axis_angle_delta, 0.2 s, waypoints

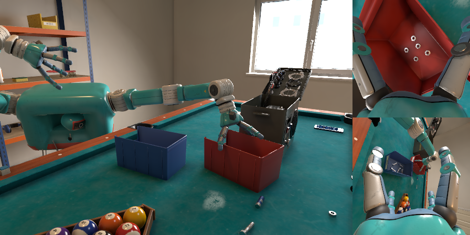R 448 116 375, -19 87 -45, 88 36 31, 126, tips 0 -73 123, 72 0 123, 0 72 123, -72 0 123. L 600 706 108, 38 23 -90, 51 -86 0, 126, tips 0 97 106, 96 0 108, 0 -96 108, -96 0 108. Camera 1338 349 433, -95 17 -27, 17 99 0

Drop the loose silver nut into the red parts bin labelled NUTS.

right position: 0.1 0.0 -0.1; rotation: 0.80 -0.58 0.15 0.1
left position: -0.1 0.2 -0.2; thumb: 0.0 -1.9 1.4; index: -2.0 0.0 1.4; middle: 0.0 0.3 0.3; ring: 2.0 0.0 1.4
